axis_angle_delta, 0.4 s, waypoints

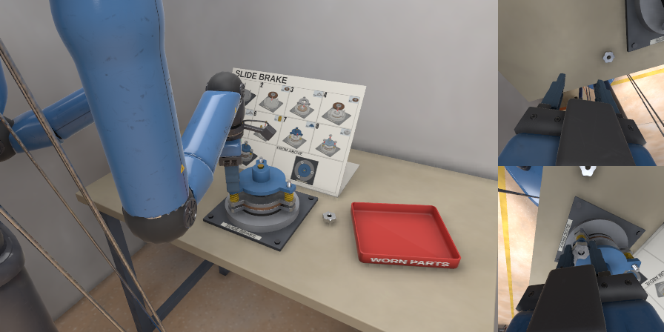R 368 -85 118, 0 0 -100, 76 65 0, 32. L 313 117 132, 0 0 -100, -38 -92 0, 58. Base. Camera -140 -574 586, 65 56 -52, 63 -77 -4

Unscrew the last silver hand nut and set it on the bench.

right position: 0.0 0.0 0.0; rotation: 0.00 0.00 1.00 53.0; gripper: 0.0
left position: 0.0 0.0 0.0
base: 0.0 0.0 0.0
